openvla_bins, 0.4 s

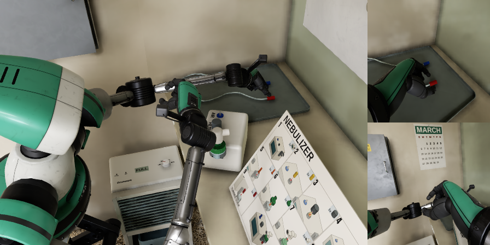R -49 -78 1023, -57 -5 82, 37 -91 20, 14, tips 15 27 125, 16 67 126, 6 43 74, -10 40 66, -22 39 60. L 308 -121 1387, 69 55 47, 1 64 -77, 18, tips 15 -24 125, 15 -70 126, 7 -44 74, -10 -41 66, -22 -39 60. Base. Camera 867, -7 -77 -64

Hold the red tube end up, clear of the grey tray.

128 128 128 128 128 128 36 128 128 128 128 128 128 128 128 128 128 128 128 128 128 128 133 139 144 127 116 114 47 128 128 128 128 128 128 128 128 128 128 128 128 128 128 128 128 128 128
